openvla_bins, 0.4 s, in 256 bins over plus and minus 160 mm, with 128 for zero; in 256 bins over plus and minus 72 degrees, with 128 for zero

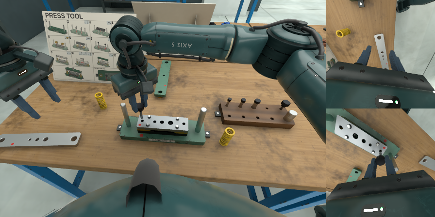R -72 -9 466, 0 67 74, -77 48 -43, 24. L -302 -8 389, 0 67 75, -38 69 -62, 52. Base. Head -5 48. Camera 1324, 0 -67 -74

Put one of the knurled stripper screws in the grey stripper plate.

128 132 132 128 128 128 1 128 128 128 128 128 128 120 128 128 128 128 128
